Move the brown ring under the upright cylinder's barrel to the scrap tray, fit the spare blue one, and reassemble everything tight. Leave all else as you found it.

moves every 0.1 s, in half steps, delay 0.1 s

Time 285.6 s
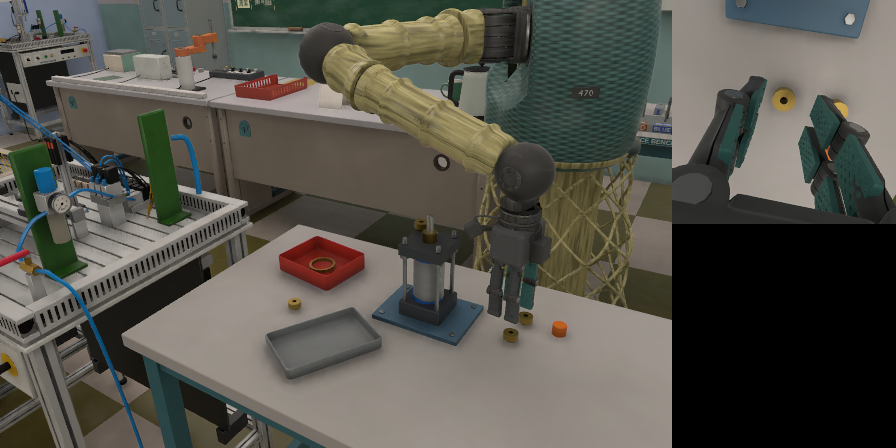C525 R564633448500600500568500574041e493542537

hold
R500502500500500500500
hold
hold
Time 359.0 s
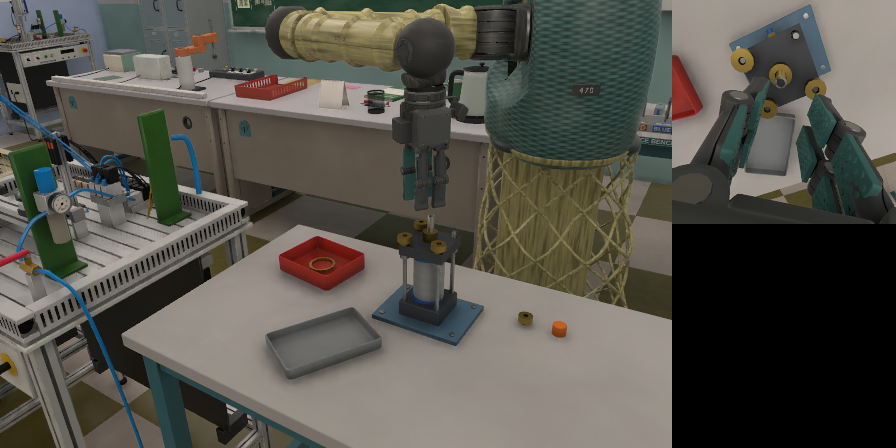C525 R533589465500600500545500411037e474535568

R563528491500394500500e517512459
R561534490500396500505e518510462
R560536489500396500500e516514465
R556538491498394499500e516516468
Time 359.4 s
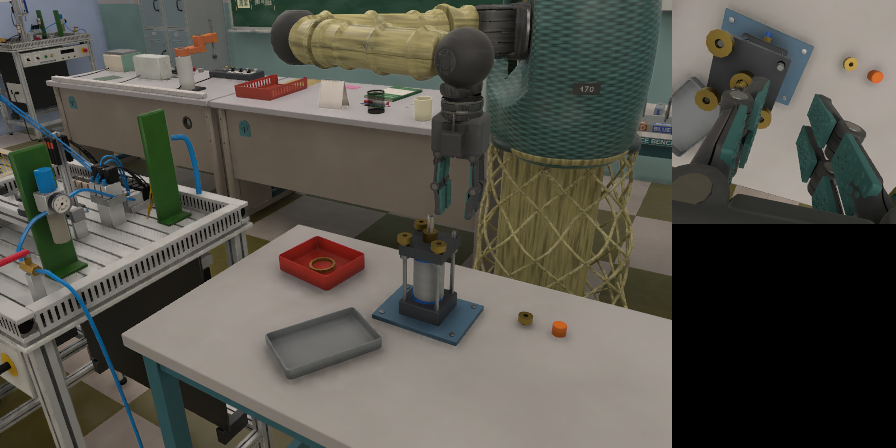C525 R545594463500600500592500460039e477537561

R555540493498396499500e516518468
R555542493500396500500e517522466
R559548491500404500500e524518460
R560560489500418500500e525524459
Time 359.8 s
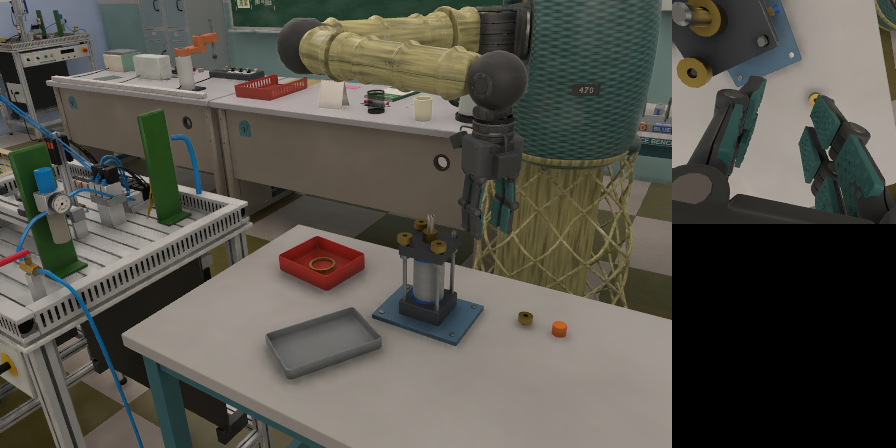C525 R559604461500600500589500546042e483542551

R561572490500444500500e525534459
R560586489498476499500e529534457
R549594494e525542466
R532578495e517534478
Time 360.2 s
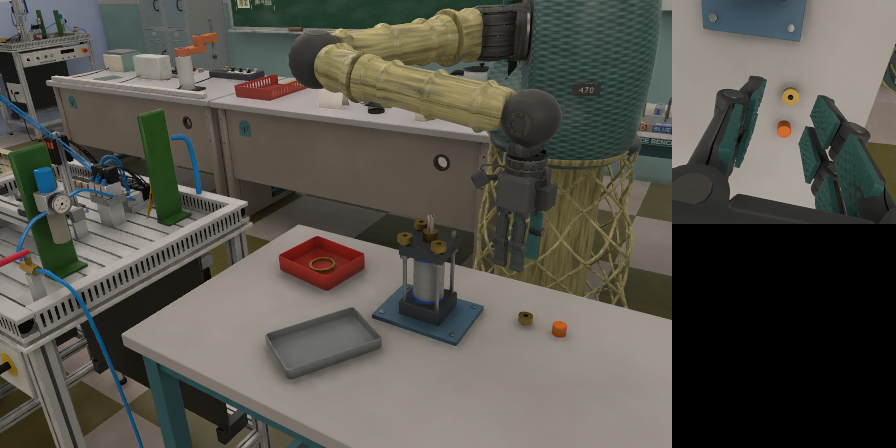C525 R572621459500600500569500573042e489549542

R517556499e510526488
R509538501e507522493
R504526501
R501516498
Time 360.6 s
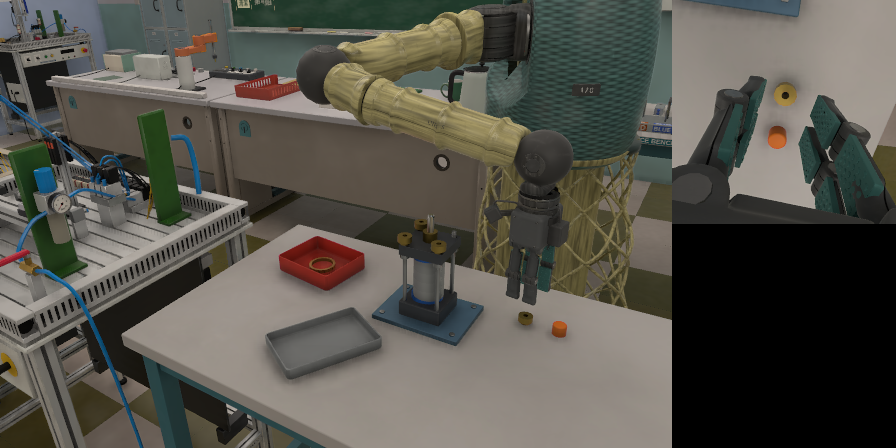C525 R575632458500600500569500572042e491553540

R500510500
hold
hold
R502502501
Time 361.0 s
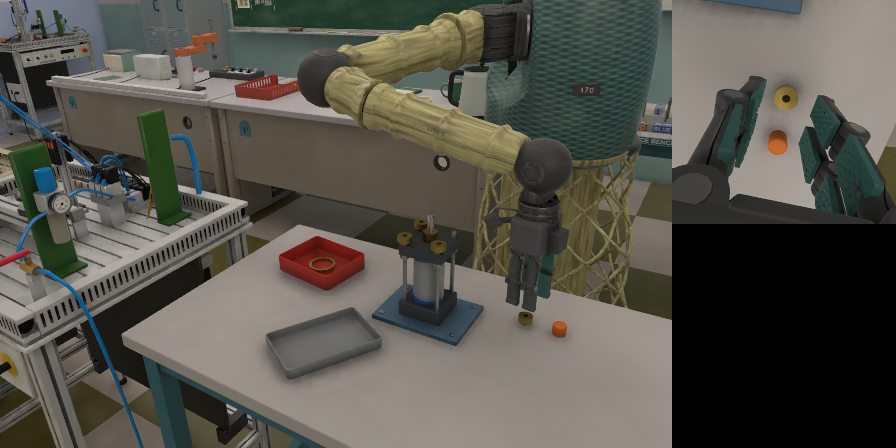C525 R575635458500600500569500572042e491554540

R501512503
R502526504
R502536504
R502538501e504522498
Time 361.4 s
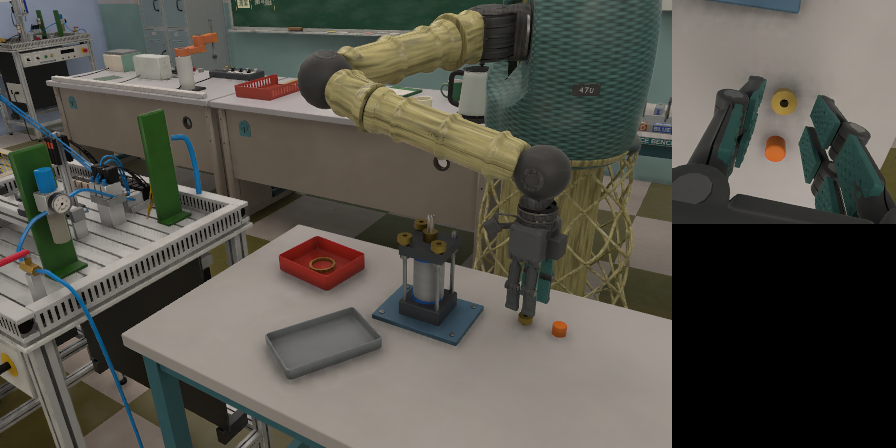C525 R575639459500600500569500572042e491555540

R502530501
R502522501
R502516501
R502510501
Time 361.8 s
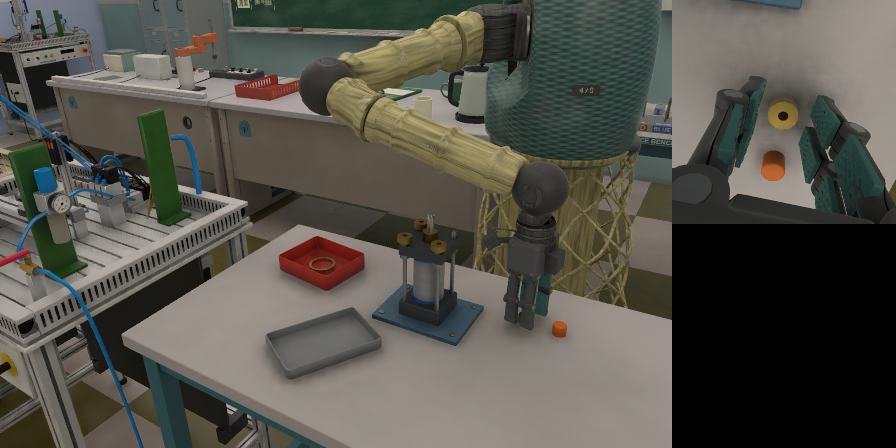C525 R575645459500600500569500572042e492559539

R500504500
hold
R500500500500500500468
hold
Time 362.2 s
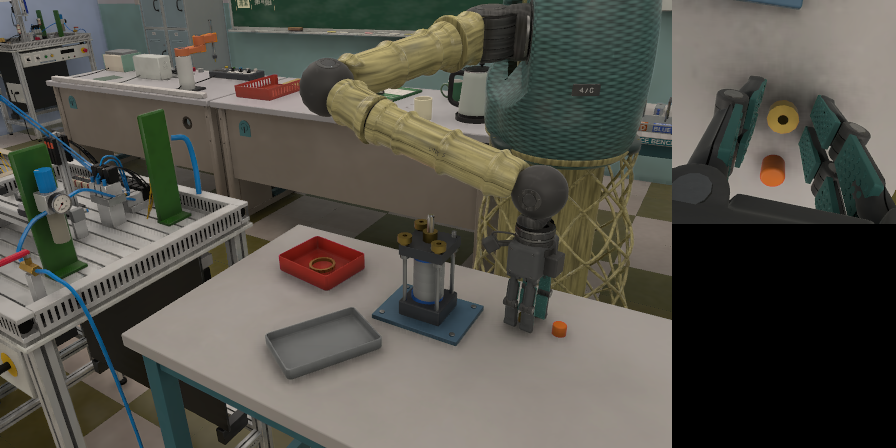C525 R575646459500600500569500572042e492559539

hold
hold
hold
hold
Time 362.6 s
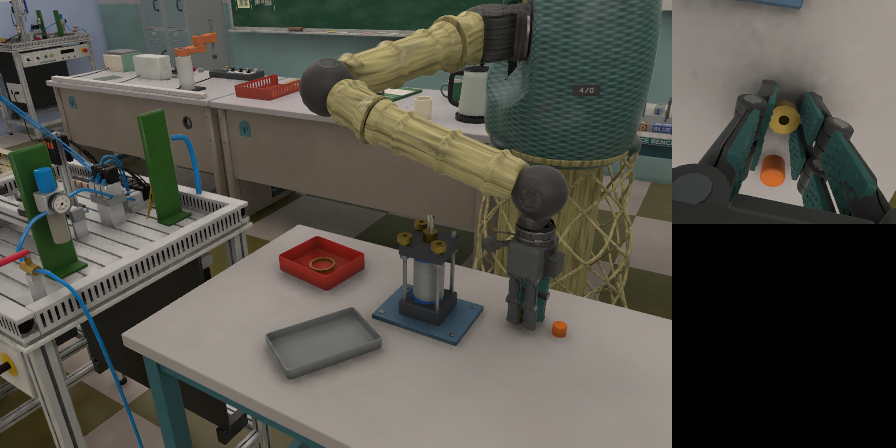C525 R575646459500600500569500572022e492559539

hold
hold
R502482501
R500460500500494500500e495484504
R497436501500468500500e494476506
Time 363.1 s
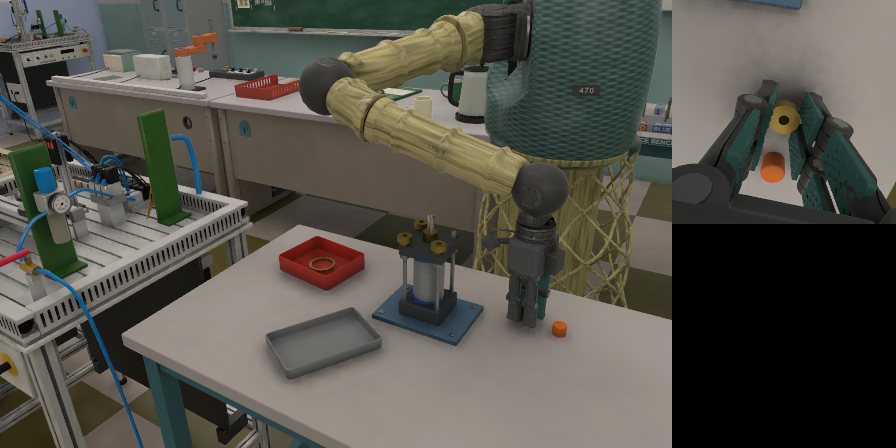C525 R575643459500600500569500573022e492558539

R492424504500438500500e488462511
R485420505500416500500e485454516
R482426510502406501500e486466517
R478430507500404500500e484466521
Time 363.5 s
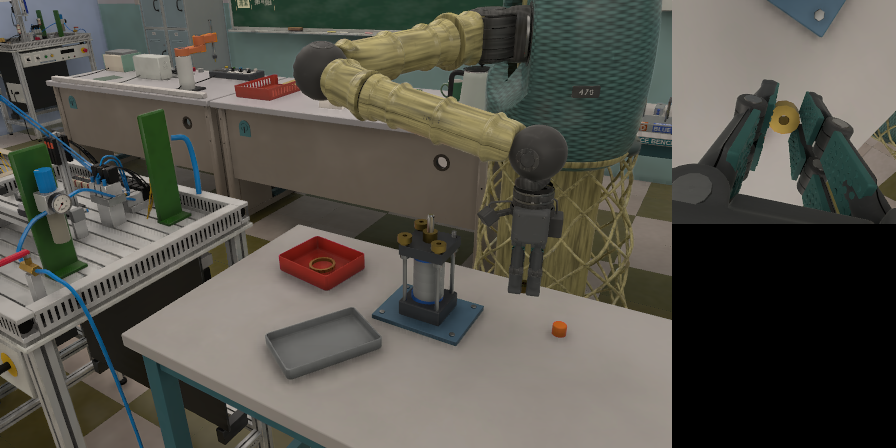C525 R572625460500600499517501599022e488549543

R475436510500404500500
R471436512500404500500e482470527
R468438515502404501500e480480530
R464440515502404501500e482478531
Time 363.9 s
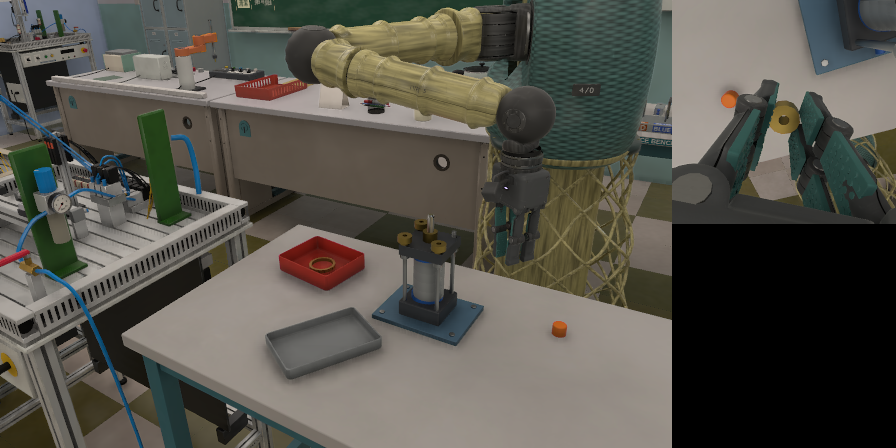C525 R566612463500600500448500585022e484543549

R462442514500404500500e480476535
R461444515500406500500e479484536
R459444516500404500500e483480534
R457450518502404501500e481486536
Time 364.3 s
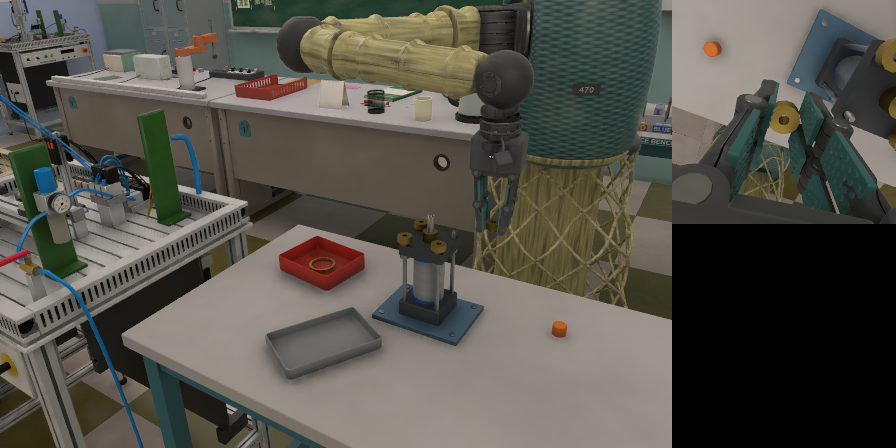C525 R558601466500600499408500538022e481539555

R457450518502406501500e479490539
R455450518500410500500e482486538
R457466518500424500500e483492537
R467490514500452500500e487504527
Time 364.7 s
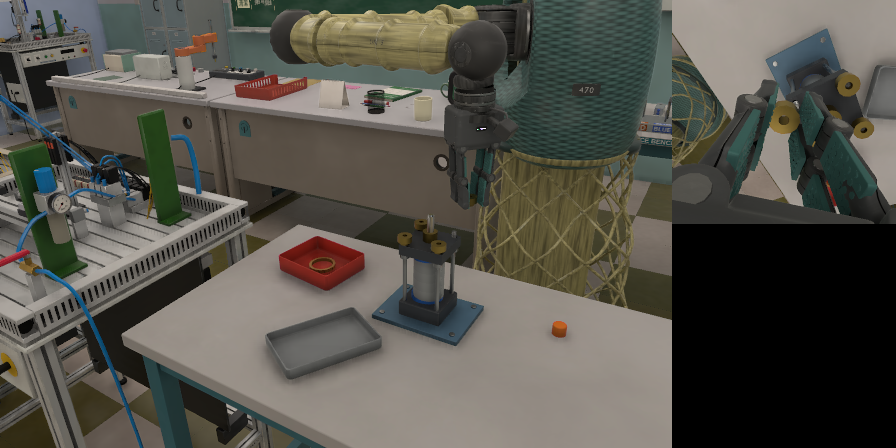C525 R547590470500600500406500465022e475536565

R480506508502476501500e492506516
R493512503502490501500
R500508500
hold
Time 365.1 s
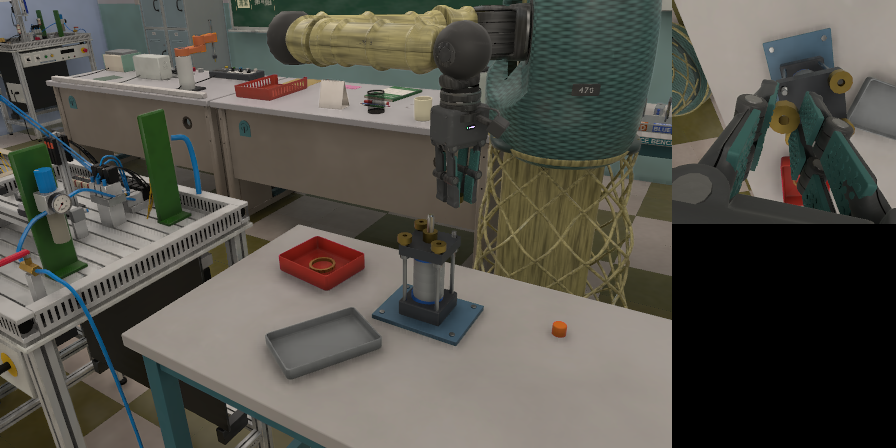C525 R544591471500600500411500455022e474537567

R502502501
hold
hold
hold
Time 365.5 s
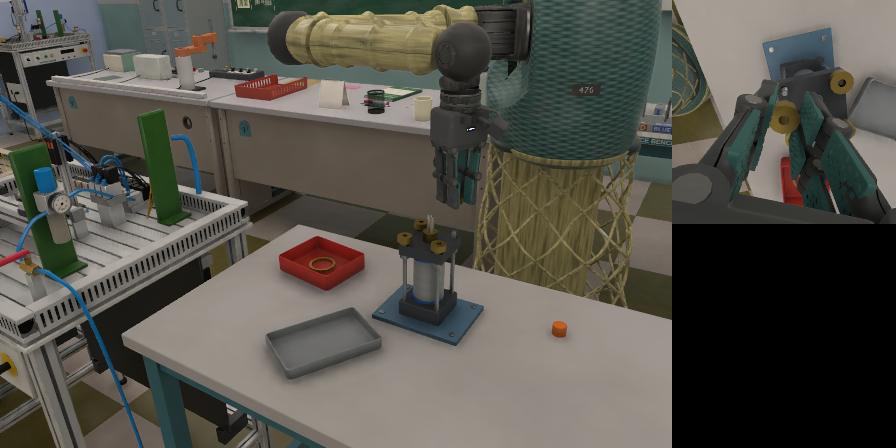C525 R544592471500600500411500455022e474537567

R500510500
R500524500
R501536498
R501538498
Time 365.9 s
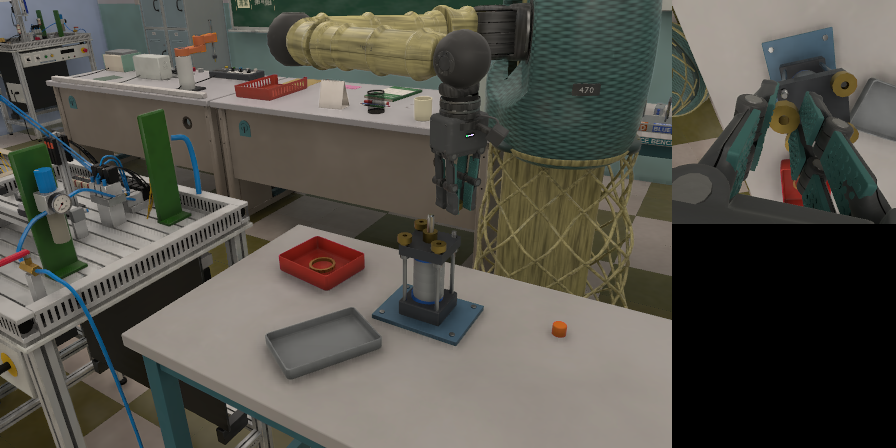C525 R544595471500600501411500455022e474538567

R503530499498500499500
R502522501
R502514501
R500510500
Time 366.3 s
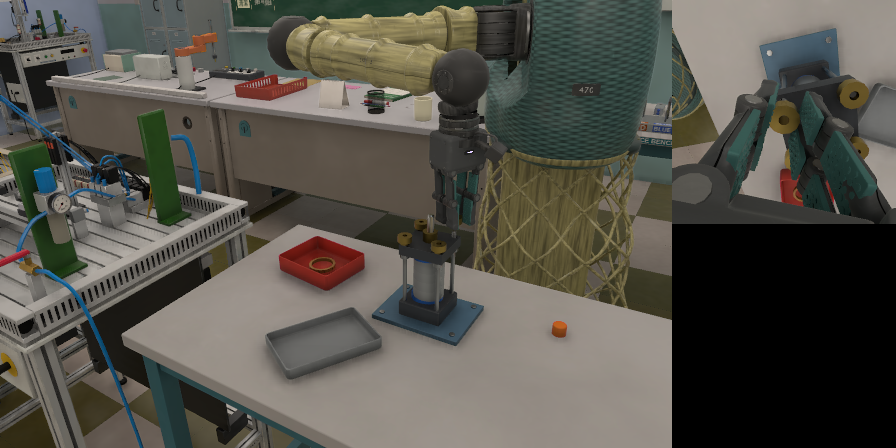C525 R544602471500600500411500455022e474540567

R500510500500504500500
R500510500500510500500e501510498
R502508501500524500500e501508498
R503508499500540500500e501504498
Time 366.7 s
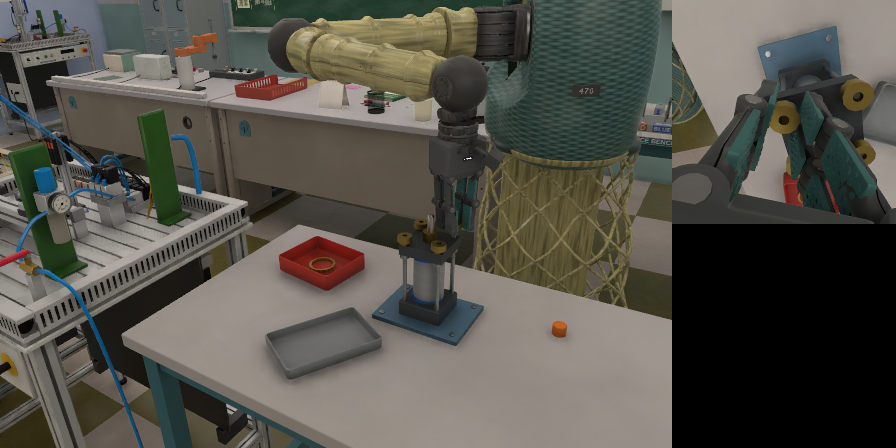C525 R544604471500600500408500460022e474541568

R503508499500562500500e499504497
R502510501500582500500e501504498
R502506501500594500500e499500502
R502504501502600501500
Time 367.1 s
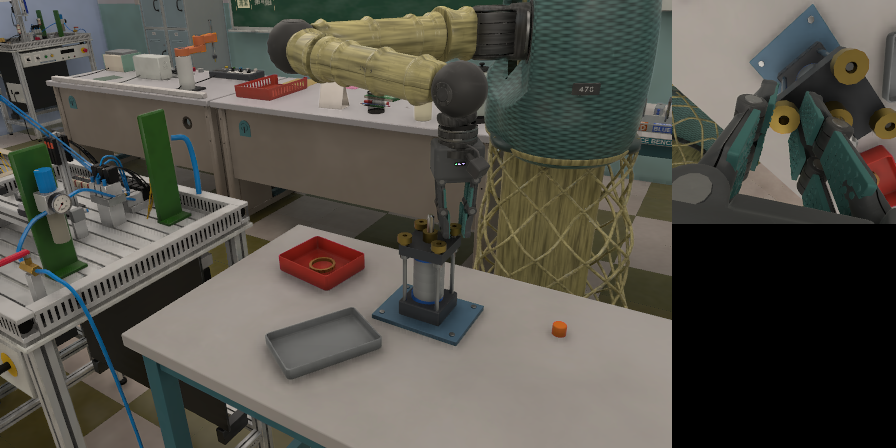C525 R544606471500600500401500510022e474542567

R503500499500600500500e500498500
R503500499500600500500
R503500499500614500500e499502502
R503500499500620500500
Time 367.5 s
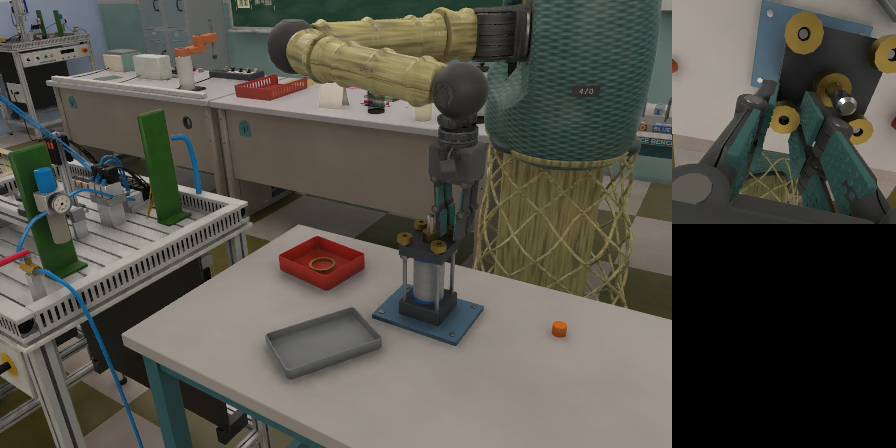C525 R544607471500600500439500579022e474542568

R503500499502610501500e502500497
R503500499502602501500
R503500499502598501500e499504497
R503500499502598501500
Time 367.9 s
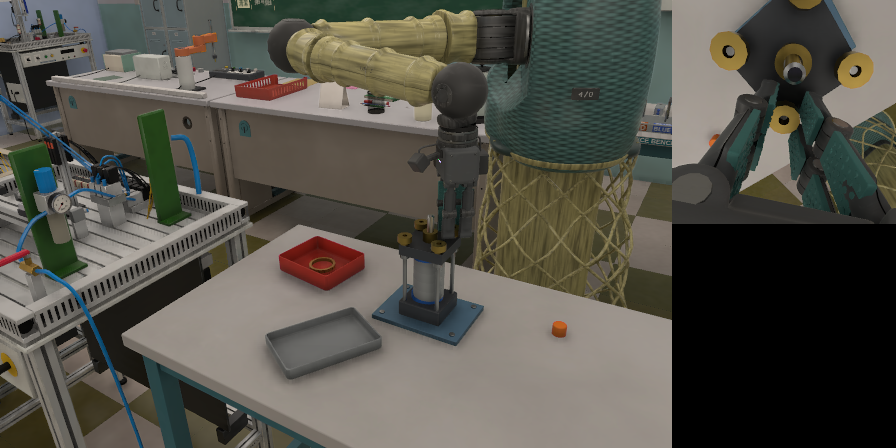C525 R544607471500600499514501599022e474542568

R503500499503602499500e502498497
R503500499503600499500
R502500501500614500500e498502503
R499500502498616499500
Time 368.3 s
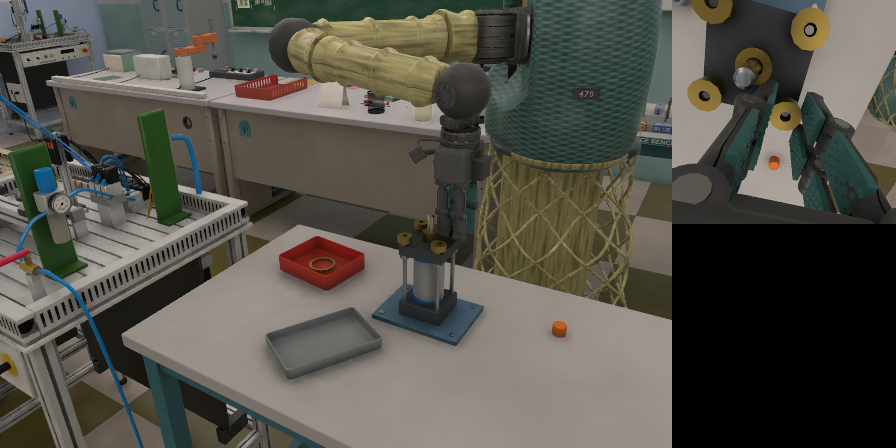C525 R545607471500600500567500575023e475541567

R501500503500616500500e499500502
R499500504502610501500e499506502
R501500506501602498500
R501500506503600499500e499498502
